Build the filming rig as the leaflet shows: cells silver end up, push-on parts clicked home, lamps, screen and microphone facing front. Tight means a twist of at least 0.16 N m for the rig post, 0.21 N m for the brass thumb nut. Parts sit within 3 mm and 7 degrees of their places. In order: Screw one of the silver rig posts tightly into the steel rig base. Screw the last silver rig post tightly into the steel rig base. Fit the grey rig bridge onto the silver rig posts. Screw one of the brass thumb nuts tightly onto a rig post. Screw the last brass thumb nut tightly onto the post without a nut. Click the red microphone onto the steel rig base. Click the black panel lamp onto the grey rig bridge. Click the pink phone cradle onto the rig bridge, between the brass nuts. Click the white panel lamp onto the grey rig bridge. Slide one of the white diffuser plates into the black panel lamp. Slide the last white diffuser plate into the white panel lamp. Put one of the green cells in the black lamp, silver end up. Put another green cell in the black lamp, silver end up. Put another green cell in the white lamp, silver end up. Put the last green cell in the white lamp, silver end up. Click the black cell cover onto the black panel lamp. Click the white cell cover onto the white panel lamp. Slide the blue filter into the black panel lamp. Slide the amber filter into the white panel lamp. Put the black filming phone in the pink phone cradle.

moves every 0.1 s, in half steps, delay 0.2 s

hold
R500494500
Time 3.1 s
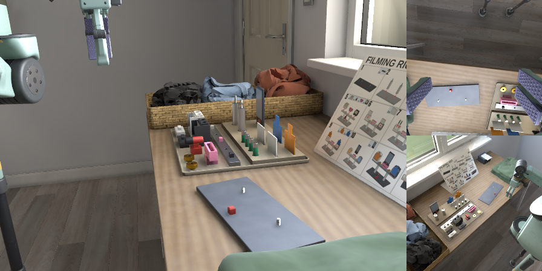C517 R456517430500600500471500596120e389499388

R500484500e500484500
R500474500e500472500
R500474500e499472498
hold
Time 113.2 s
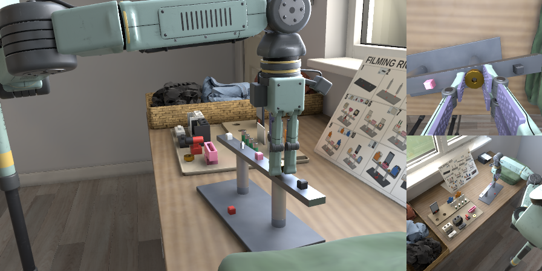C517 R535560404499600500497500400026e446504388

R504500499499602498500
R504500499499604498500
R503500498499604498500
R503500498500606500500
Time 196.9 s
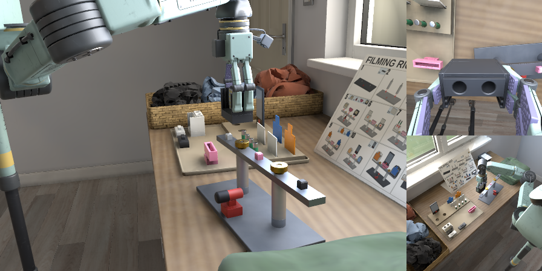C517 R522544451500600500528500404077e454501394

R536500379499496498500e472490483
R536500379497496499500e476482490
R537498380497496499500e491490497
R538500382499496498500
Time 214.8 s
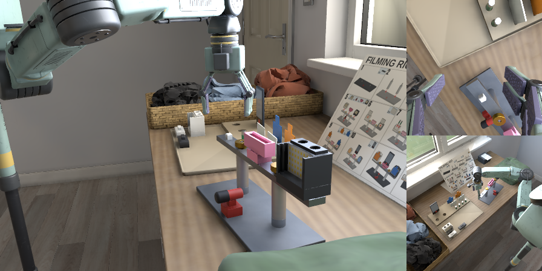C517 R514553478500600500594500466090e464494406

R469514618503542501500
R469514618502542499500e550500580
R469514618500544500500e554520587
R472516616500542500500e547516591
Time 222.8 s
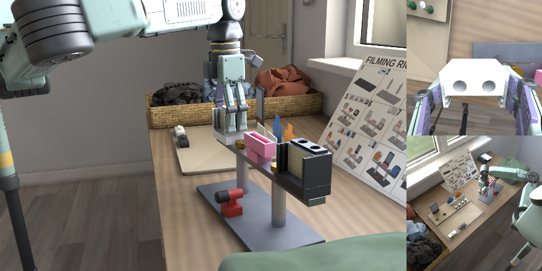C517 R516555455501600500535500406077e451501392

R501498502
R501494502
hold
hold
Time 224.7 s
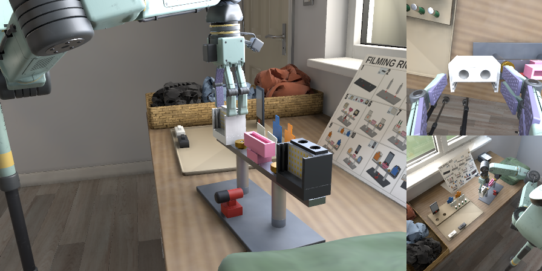C517 R516542455501600500535500406084e450495394

hold
hold
hold
R519494524500476500460
R539492551500452500460
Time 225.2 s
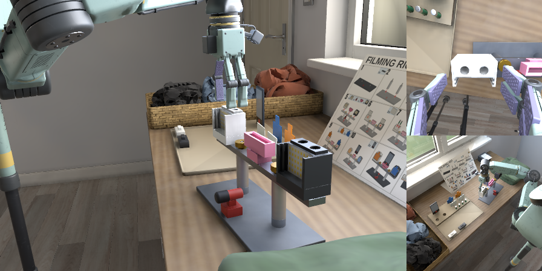C517 R516542455501600500535500406084e450495394

R553500571500434500460
R559512576500426500460
R560528578500422500460
R562544581500420500460
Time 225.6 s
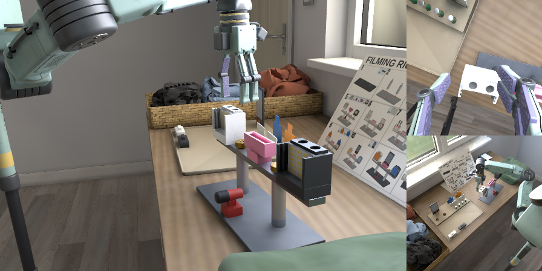C517 R524542466500600500567500426066e464498404

R562556581499420498463
R561562579499422498500
R560570578501424497500
R554576569501432497500
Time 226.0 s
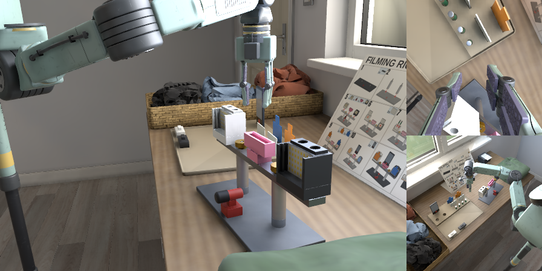C517 R538551484499600500597501476030e478506421

R535574544501456497500
R515566519501480497500
R505538504
R501514502
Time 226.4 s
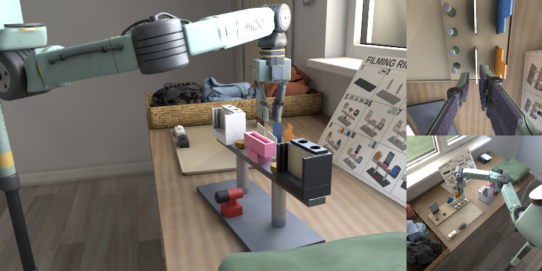C517 R547567496499600500599501517016e485514431

hold
hold
R499510496
R499520496
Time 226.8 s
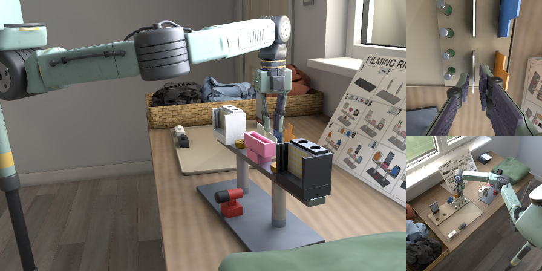C517 R547570496500600500598500518016e485515431

R498526497
R500522500
R500514500
hold
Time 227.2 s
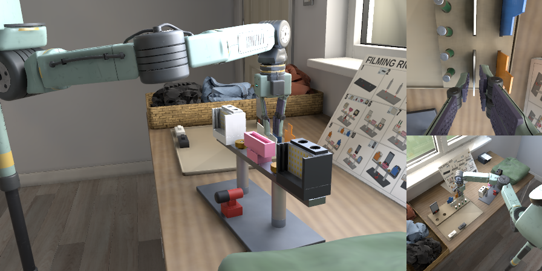C517 R547574496500600500598500518016e484517430

hold
hold
R500498500500500500484
hold
R500500500
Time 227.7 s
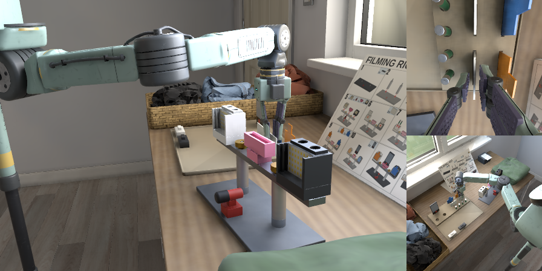C517 R547575496500600500598500517015e484517430

hold
hold
hold
hold
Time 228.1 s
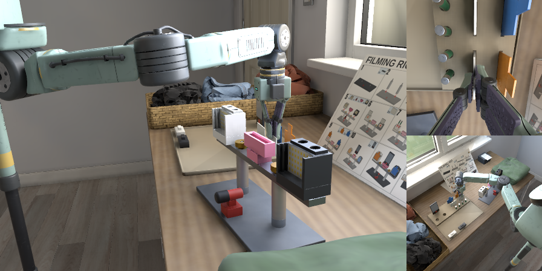C517 R547575496500600500598500517002e484517430

hold
hold
hold
R500492500
R500480500
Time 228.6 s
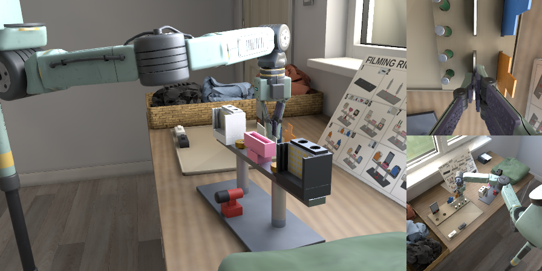C517 R547575496500600500598500517002e484517430

R500468500
R501460494
R497446468
R495434436498498501500
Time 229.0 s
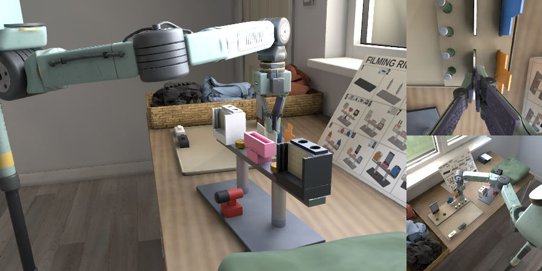C517 R547568495500600500598500518002e484514430

R492434411497496499500
R492440399496494501500
R492444392496494501500
R491446390496494501500
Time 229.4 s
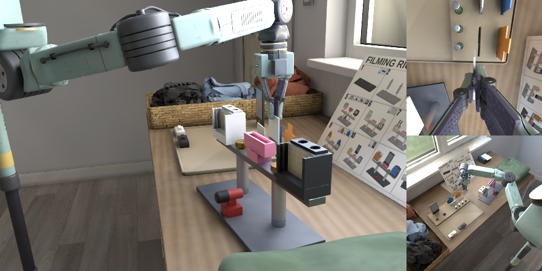C517 R545554475501600498598499521002e478507419

R491448390496494501500
R491446387496494501500
R491446390496494501500e461482461
R492446389494494499500
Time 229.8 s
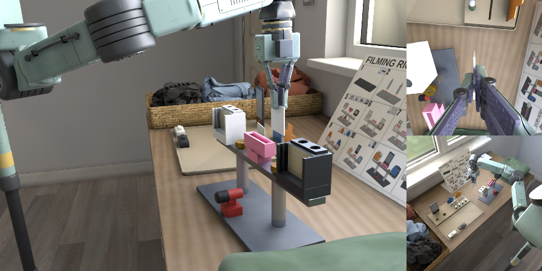C517 R544544454501600496597500525002e469501408

R493448391494496499500
R491446387494496499500
R491446387497494499500
R491450390497494499500
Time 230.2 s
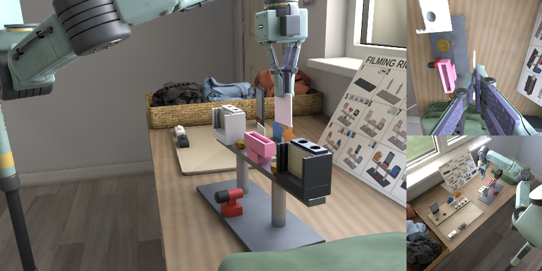C517 R542532430502600493596500528002e460497401

R492460385494494499500
R489474381494494499500
R491492383494494499500
R493508394496494498500
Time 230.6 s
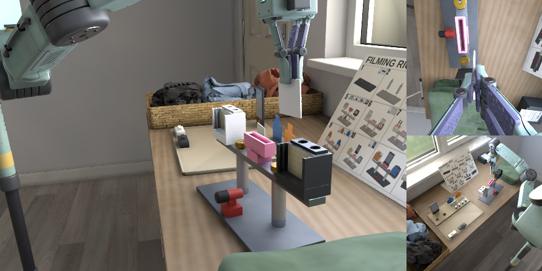C517 R539523402503600491594500533002e454493397

R495528426496496498500
R498540465
R500530490
R501512497
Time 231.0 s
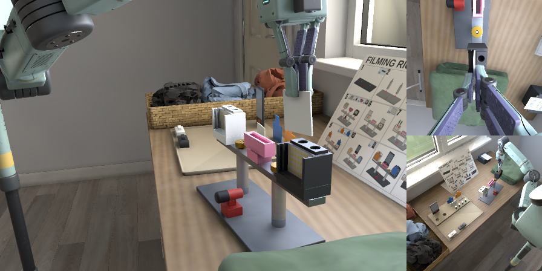C517 R538528388505599489593500536002e450496393

hold
hold
R498502501
R497504502
R498504501
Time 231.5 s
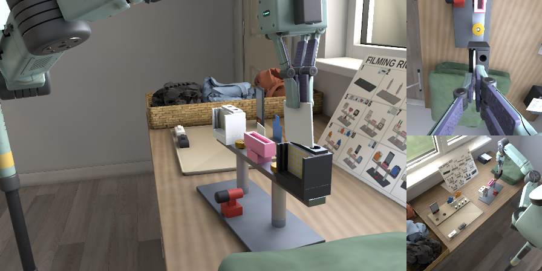C517 R538529388504599489593500536002e450497393

R500504500
R500506500
R500506500
R500504500
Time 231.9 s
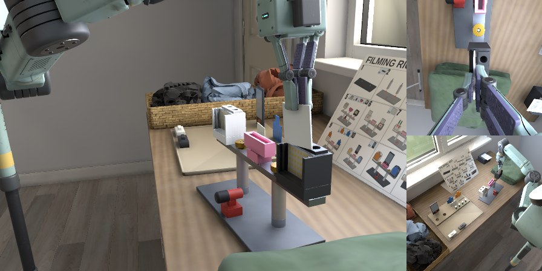C517 R538530388504599489593500536002e449497392

R498504501
R499504503
R499504503
R500504500504500502500
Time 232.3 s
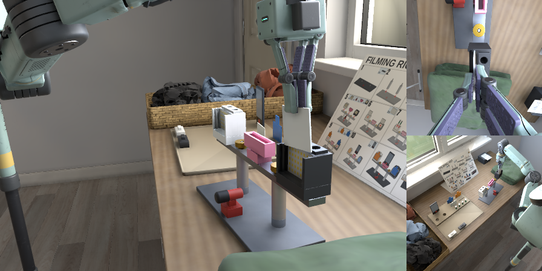C517 R538531388505599489593500536002e449498392

R502504496509500503500
R503506493513500505500
R503508493513500505500
R502508496511500505500
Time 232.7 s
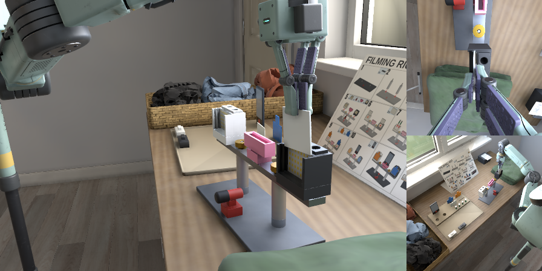C517 R538532387502600494593500535002e451499392

R502508496
R501510497503500501500
R502512499
R500512500
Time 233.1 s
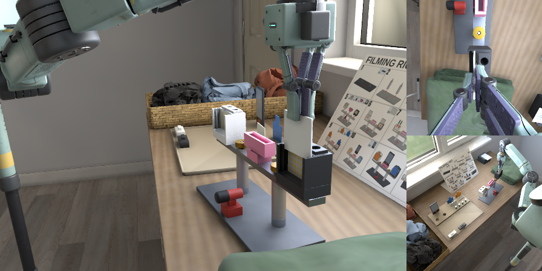C517 R539534386500600499593500535002e452500393

R500512500
R499510498
R499510498
R500510500
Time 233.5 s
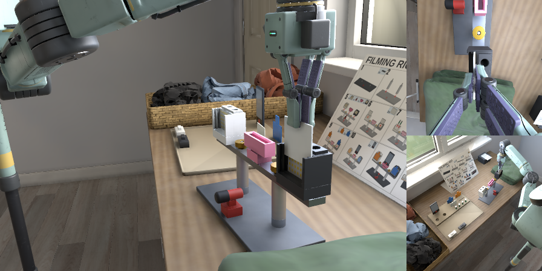C517 R539537386500600499593500535002e452501393

R500510500
R500510500e499498498
R500510500e494492499
R500510500e494490499
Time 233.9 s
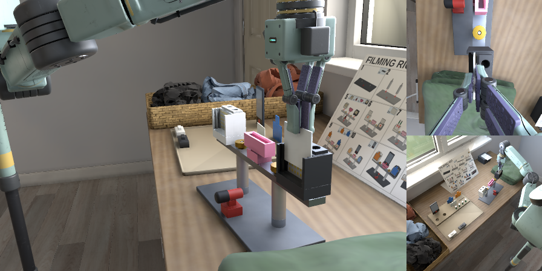C517 R539539386500600499594500535002e451502392

R500510500
R500510500
R500512500
R500510500
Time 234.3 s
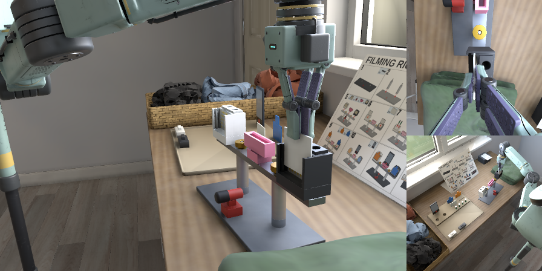C517 R539541386500600499594500535002e451501392

R500510500
R500508500
hold
hold
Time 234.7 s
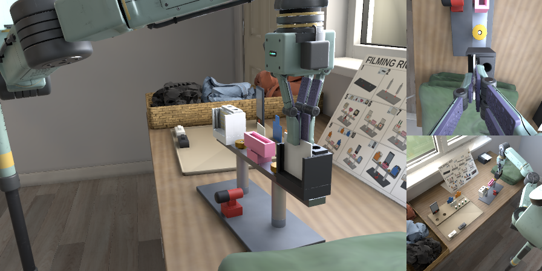C517 R539543386500600499594500535002e450502391

R500500500500500500510
R500500500500500500506
hold
hold
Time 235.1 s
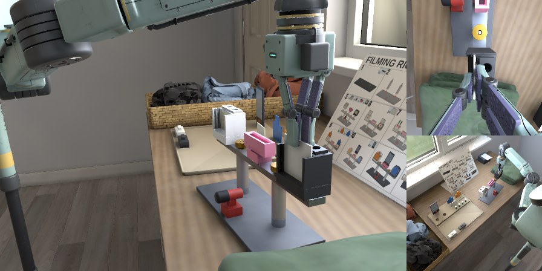C517 R539543386500600499594500535011e450502391

hold
R500482500
R499458503
R501450533
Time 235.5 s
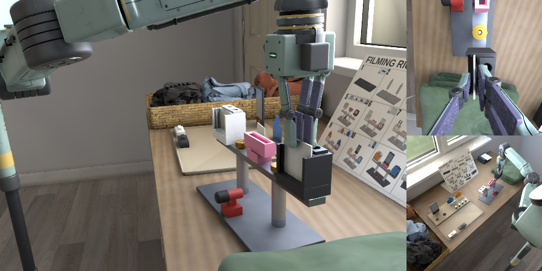C517 R539542386500600499594500535012e451502391

R502462571500502500500
R504486599500504500500
R504506616501506502500
R503520621501506502500
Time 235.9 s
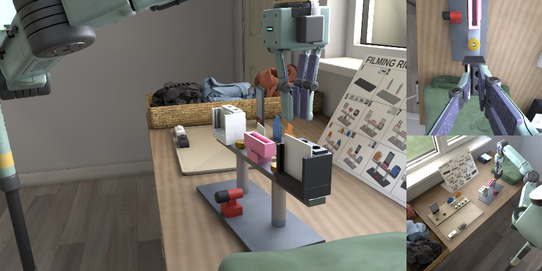C517 R539534400501600499594500534012e452497394

R502528624
R502532624502504499500
R504534623502506499500
R505534625501506502500
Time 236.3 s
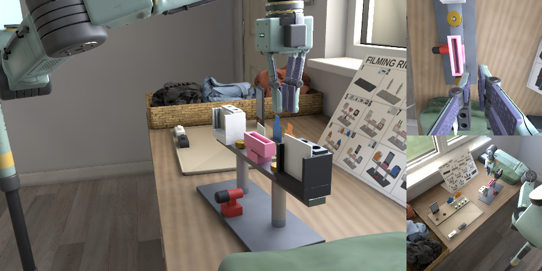C517 R540541429501600499595500530012e456499397

R504532623501506502500
R504532623
R503532621502504499500
R504534623502506499500
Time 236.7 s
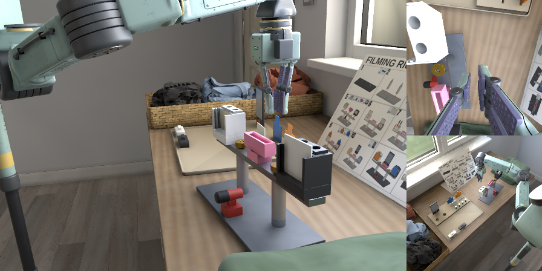C517 R541547453500600499596500527012e465500405

R504532623502506499500
R502532624
R503532621502504499500
R504532620503506501500
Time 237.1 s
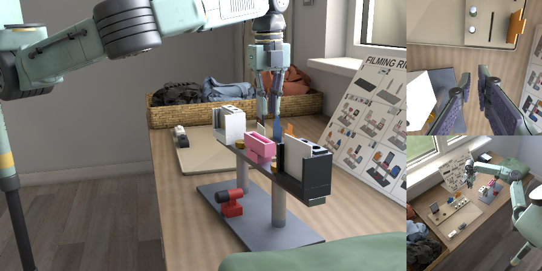C517 R541555482500600499597500523012e476503418

R505534625501506502500
R504536620500504500500
R502540617502504499500
R501544591501504497500
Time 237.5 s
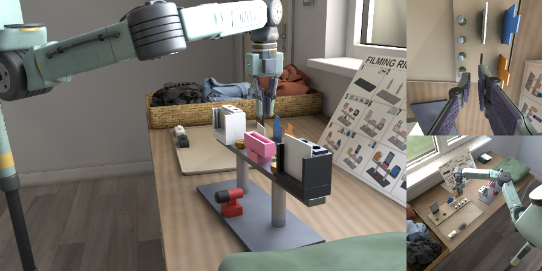C517 R542563509499600499598501519012e485506437

R503544561
R501530530502502499500
hold
hold
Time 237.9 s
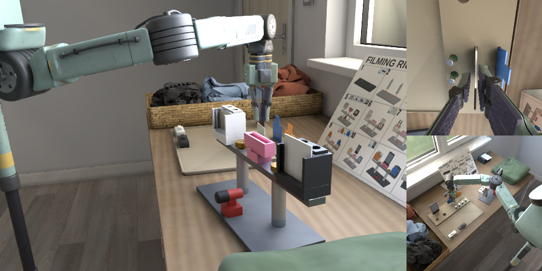C517 R542570520500600500599500517012e489510448

hold
R503510501500498500505
R503520501
R503524501500500500500
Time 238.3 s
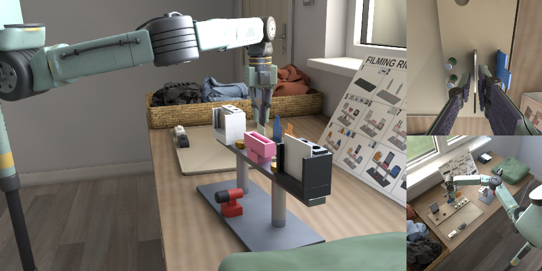C517 R543571520500600500598500517012e489511448

R500520500
R500512500
hold
hold
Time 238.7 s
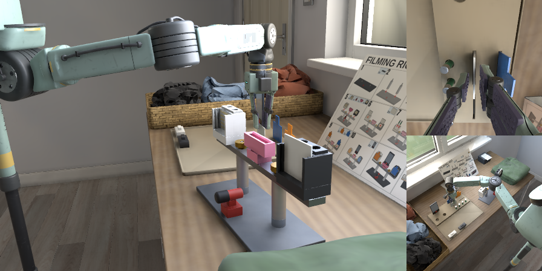C517 R543575520500600500598500517017e489513448

hold
R500500500500500500483
hold
hold
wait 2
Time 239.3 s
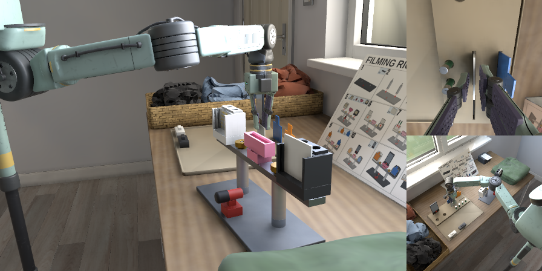C517 R543575520500600500598500517006e489513448

hold
hold
hold
hold
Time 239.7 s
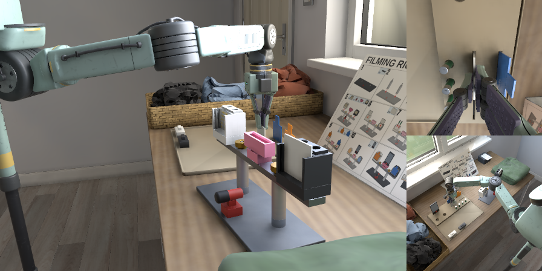C517 R543575520500600500598500517002e489513448

hold
R500490500
R500480500
R500470500
R498462497
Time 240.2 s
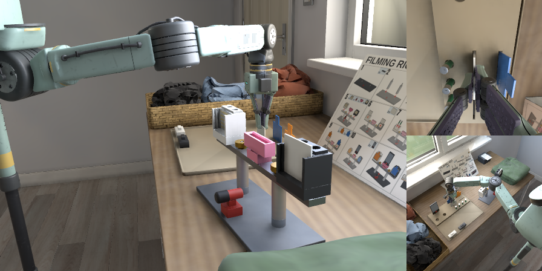C517 R543574520500600500598500517002e489512448

R490444478500498500500
R481426457497496499500
R472416437496494501500
R465418427496494501500
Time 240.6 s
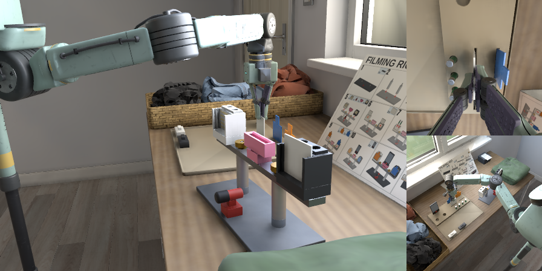C517 R542564517501600500598499518002e487505443

R461420418496494501500
R458424413494492502500
R459430414494492502500
R460430413493494500500
